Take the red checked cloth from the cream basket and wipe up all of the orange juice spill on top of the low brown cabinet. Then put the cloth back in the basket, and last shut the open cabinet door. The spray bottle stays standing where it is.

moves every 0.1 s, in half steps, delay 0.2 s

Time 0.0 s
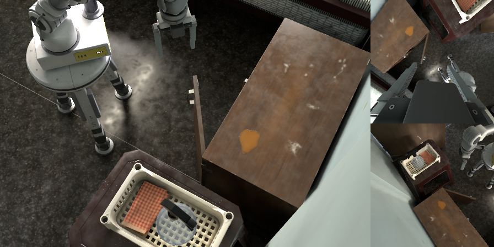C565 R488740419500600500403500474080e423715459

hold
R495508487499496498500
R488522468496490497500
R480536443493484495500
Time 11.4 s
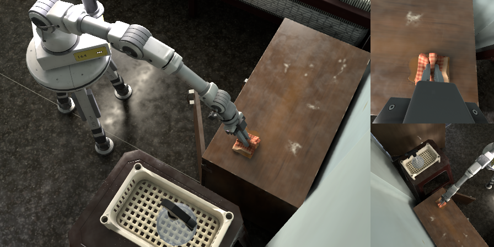C565 R552868404546585474450500413009e454773452

R516506546
R499506538
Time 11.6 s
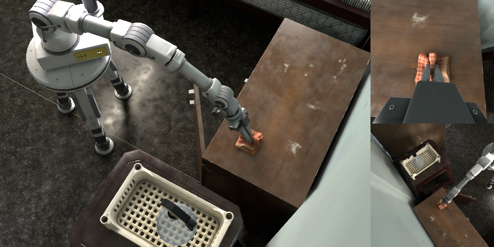C565 R554868408546585473450500413009e456774455

R481506525
R470506502501500502500
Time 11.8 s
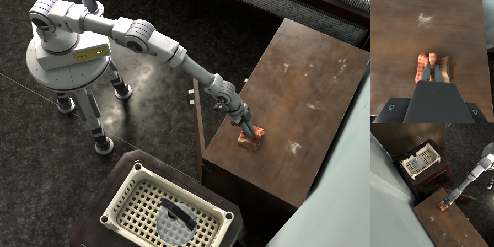C565 R556868412547584473450500413009e457774458

R467506479
R468506463
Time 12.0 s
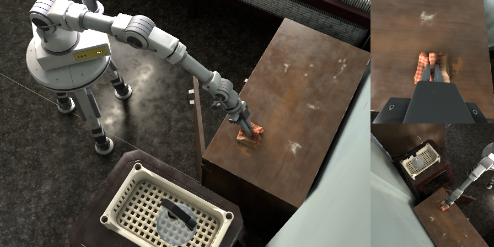C565 R554868414547584473450500413009e457771459

R469506455
R475504454
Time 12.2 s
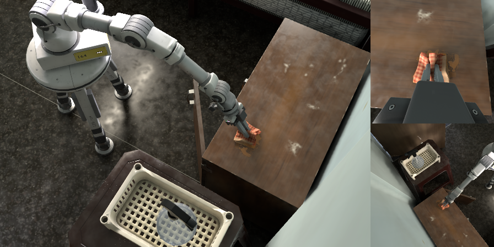C565 R550868410547584474450500413009e455768456

R481504454
R500506464
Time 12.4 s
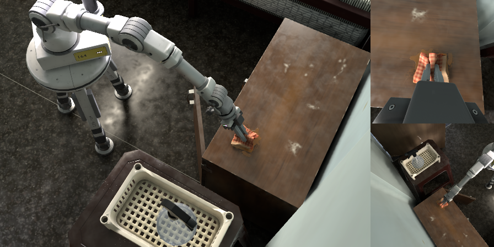C565 R548868406547584474450500413009e454767453

R517506480
R526504503
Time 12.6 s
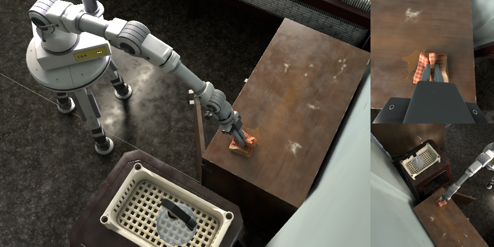C565 R547868402546585474451500413009e453769450

R530504523
R531504538
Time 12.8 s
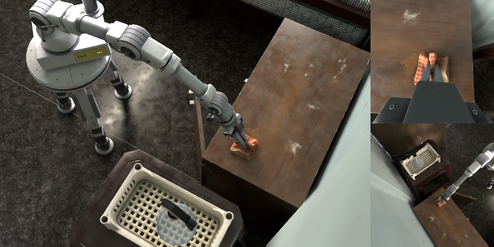C565 R550868401546585474450500413009e454773451

R527506545
R523504546
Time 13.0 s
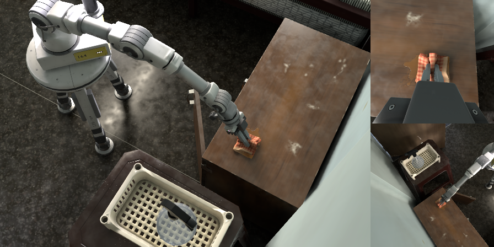C565 R553868405546585473450500413009e455775454

R517504547
R502506544
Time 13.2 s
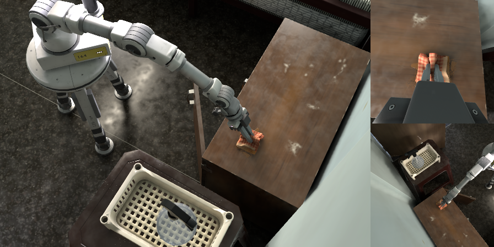C565 R555868408546584473450500413009e456775455

R486504534
R474506511
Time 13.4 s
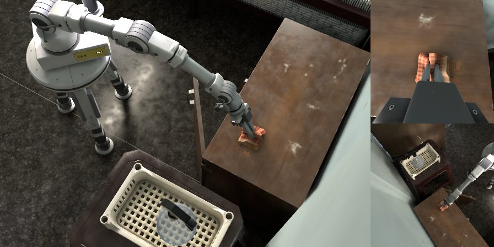C565 R557868413546584473450500413009e457775458

R466506486
R464506469
